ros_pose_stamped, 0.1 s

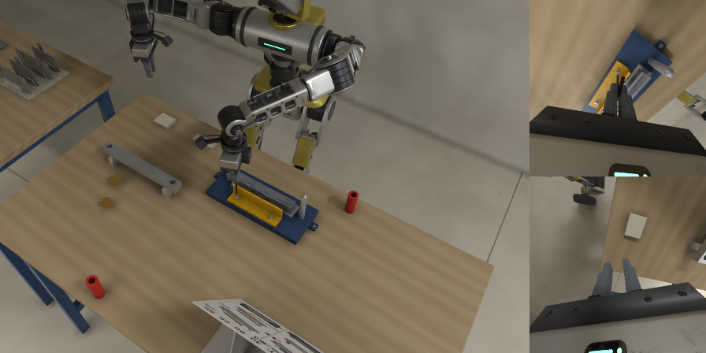R 299 -360 172, 0 1 -100, 94 34 0, 20. L 544 85 134, 0 0 -100, -97 -23 0, 4. Base. Camera 1252 502 1119, -58 -27 -77, -43 90 1
right_pose: {position: {x: 0.2985, y: -0.3604, z: 0.1719}, orientation: {x: -0.576, y: -0.818, z: -0.002, w: 0.002}}
right_gripper: {position: 0.0204}
left_pose: {position: {x: 0.5443, y: 0.0850, z: 0.1341}, orientation: {x: -0.783, y: 0.622, z: -0.001, w: 0.002}}
left_gripper: {position: 0.0045}
base: {forward: 0.0000, left: 0.0000, turn_left: 0.000}

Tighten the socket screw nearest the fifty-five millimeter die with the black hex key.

right_pose: {position: {x: 0.2987, y: -0.3604, z: 0.1718}, orientation: {x: -0.576, y: -0.818, z: 0.000, w: 0.000}}
left_pose: {position: {x: 0.5441, y: 0.0852, z: 0.1345}, orientation: {x: -0.783, y: 0.622, z: -0.001, w: 0.002}}
left_gripper: {position: 0.0003}
base: {forward: 0.0002, left: 0.0001, turn_left: 0.000}
